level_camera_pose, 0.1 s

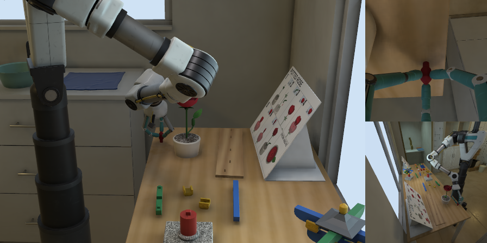R -87 660 1548, 7 83 55, -80 -28 53, 14, tips 0 -14 199, 12 7 199, -12 7 198. Base. Camera 699, 0 37 93, 100 1 0
R478665637507583555420472553014t500500500i500500500m500500500 B500500500

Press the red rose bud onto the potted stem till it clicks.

R478663637507583555420472553000t500503499i496498499m504498499
